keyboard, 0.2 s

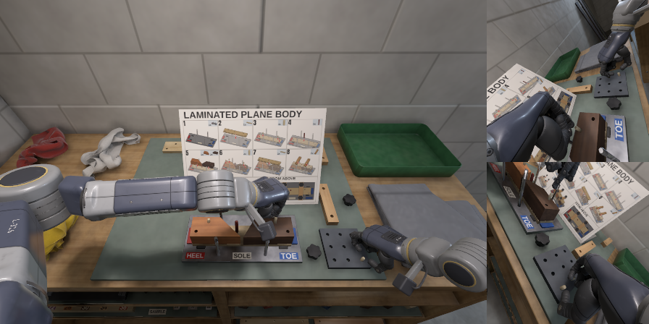R 314 605 240, 0 100 0, -46 0 89, 12, tips 18 28 106, 18 66 108, 7 43 74, -10 40 66, -22 39 60. L 81 514 315, 16 99 7, -78 16 -61, 0, tips 21 -44 80, 17 -48 124, 6 -43 74, -10 -41 66, -22 -39 60. Base. Head 0 46. Camera 644, 0 72 69, 100 0 0

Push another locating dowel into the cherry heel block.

R> f9 x8 thumb 0 5 0 index 0 -6 0 L> a1 f9
